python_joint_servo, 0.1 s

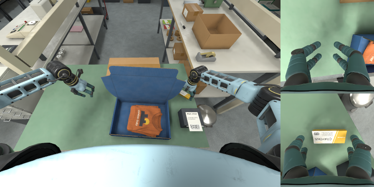R joints 60 48 -89 71 -103 63 -25, 503 -324 38, 0 0 -100, -63 -78 0, 112, tips 18 -65 131, 19 65 131, -19 65 131, -19 -65 131. L joints 56 73 -75 109 -104 69 -58, 436 321 152, 9 -9 -99, -7 -99 8, 31, tips 19 24 131, 19 -24 131, -19 -24 131, -19 24 131. Torso joints 815. Base. Head 0 60. Camera 120 0 698, 50 0 -87, 0 -100 0
right.servo_j([1.048, 0.835, -1.558, 1.244, -1.797, 1.101, -0.430])
right.gripper.move(0.112)
right.move_thumb(0.018, -0.065, 0.131)
right.move_index(0.019, 0.065, 0.131)
right.move_middle(-0.019, 0.065, 0.131)
right.move_ring(-0.019, -0.065, 0.131)
left.servo_j([0.969, 1.278, -1.303, 1.898, -1.813, 1.209, -1.013])
left.gripper.move(0.031)
left.move_thumb(0.019, 0.024, 0.131)
left.move_index(0.019, -0.024, 0.131)
left.move_middle(-0.019, -0.024, 0.131)
left.move_ring(-0.019, 0.024, 0.131)
torso.move(0.815)
base.move(0.000, 0.000, 0.000)
head.move(0.000, 1.050)

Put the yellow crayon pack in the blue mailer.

right.servo_j([1.032, 0.845, -1.564, 1.258, -1.806, 1.082, -0.420])
right.move_index(0.019, 0.066, 0.131)
left.gripper.move(0.032)
left.move_thumb(0.019, 0.024, 0.132)
left.move_index(0.019, -0.025, 0.131)
left.move_middle(-0.019, -0.024, 0.132)
head.move(-0.002, 1.049)
